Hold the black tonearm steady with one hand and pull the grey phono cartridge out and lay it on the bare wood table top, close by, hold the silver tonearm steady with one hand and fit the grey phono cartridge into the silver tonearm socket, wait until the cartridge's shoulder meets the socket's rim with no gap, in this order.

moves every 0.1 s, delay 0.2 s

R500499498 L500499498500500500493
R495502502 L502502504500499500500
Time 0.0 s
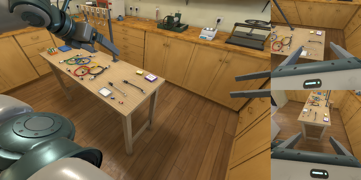C542 R606585350439561550564500577128e637588244 L466556376538569562590489457128e360528313

R488507507500501500488 L505508512499497501481
R475515516500503500500 L510518524498493501500
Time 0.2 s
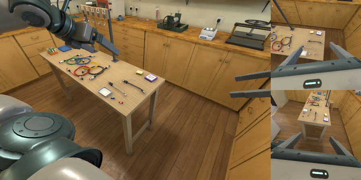C542 R606585350439561550564500577128e637588244 L466556376538569562590489457121e360528313

R463522525501504501492 L515529537497489502488
R457526529501505501500 L517535542497486503500e540545579
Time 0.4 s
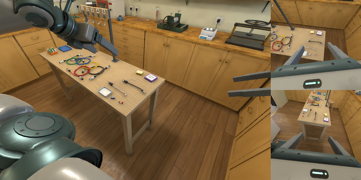C542 R603587353439561551564501577116e636589246 L467558379536570562591489460108e362529318

R457525528501504501500 L516537541497485503500e548571583
R460523526501504500492 L513536537497485502490e553587578
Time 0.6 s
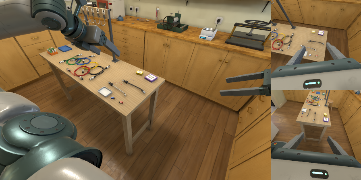C542 R597591357440561552566501575108e633592248 L470564386531572563593490466096e368534330

R459524526501504500500 L512539536496483502500e559591568
R454526529501505500492 L513544538495480502491e566584559
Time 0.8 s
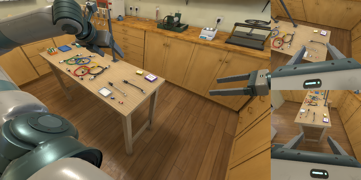C542 R590595361441560554568501574100e629595250 L473570392525573563596491473086e375545341

R450530532501505501500 L516549539494478503500e566565550
R447531535501506501492 L517553539494477503493e560547539
